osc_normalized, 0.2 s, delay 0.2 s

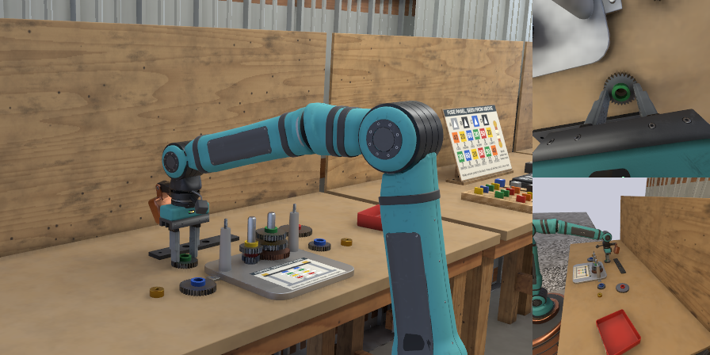R 708 35 26, 0 0 -100, 4 100 0, 43. Camera -459 1051 525, 66 -73 -20, -74 -67 3

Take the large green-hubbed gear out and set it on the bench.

[0.001, -0.003, 0.069, 0.000, 0.000, 0.000, 0.21]
